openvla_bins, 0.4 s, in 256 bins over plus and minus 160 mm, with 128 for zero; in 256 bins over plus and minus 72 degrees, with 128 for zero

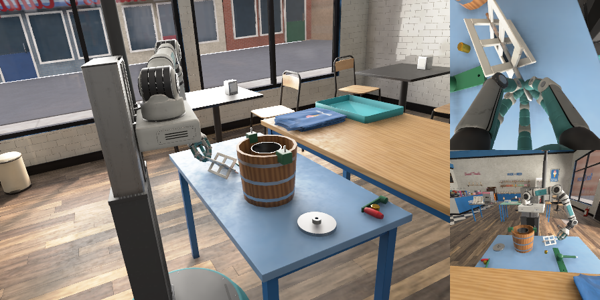R -93 42 1668, 49 86 -16, -45 41 79, 10, tips 0 -14 144, 10 -3 146, 9 10 146, -8 9 146, -9 -3 146. Base. Camera 1412, -10 -92 -37

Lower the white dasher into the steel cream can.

129 105 115 128 128 128 49 128 128 128 127 129 127 127 127 124 129 127 124 129 128 127 128 128 128
